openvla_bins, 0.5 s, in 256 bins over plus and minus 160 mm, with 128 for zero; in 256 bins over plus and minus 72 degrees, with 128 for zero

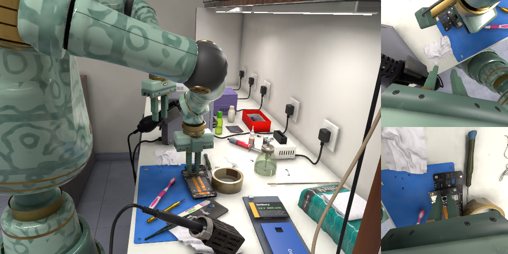R 8 128 899, -1 93 37, 97 -8 24, 13. L -99 -37 940, -3 93 37, -61 28 -74, 30. Base. Camera 1234, 2 -93 -37

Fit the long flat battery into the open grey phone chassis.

128 126 127 128 128 128 55 128 128 128 128 128 128 71 128 128 128
